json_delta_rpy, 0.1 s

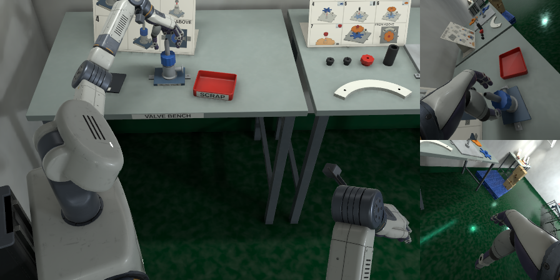R 607 -213 237, 0 0 -100, 100 0 0, 96, tips 15 -12 123, 21 106 124, 4 106 125, -13 107 122, -28 104 102. L 439 744 153, 0 0 -100, -99 16 0, 62, tips 15 -9 125, 24 -86 126, 6 -86 125, -10 -40 66, -21 -39 59. Base. Camera 117 -511 1046, 25 63 -74, 93 -36 0

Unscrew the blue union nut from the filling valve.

{"left": {"position": {"x": 0.2, "y": -0.7, "z": -10.0}, "rotation": {"roll": -0.1, "pitch": -0.1, "yaw": -3.3}, "grip": 0.67}}
